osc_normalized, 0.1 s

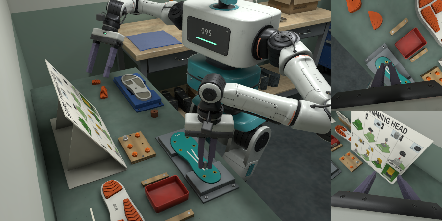R 437 -302 193, 54 19 -82, 34 -94 0, 76. L 386 258 83, 0 0 -100, 74 -67 0, 16. Base. Camera 873 688 702, -51 -65 -55, -78 62 -1

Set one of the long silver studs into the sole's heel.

[0.000, 0.000, 0.000, 0.000, 0.000, 0.000, -0.19, 0.000, -0.001, -0.013, 0.000, 0.000, 0.000, 1.00, 0.000, 0.000, 0.000]
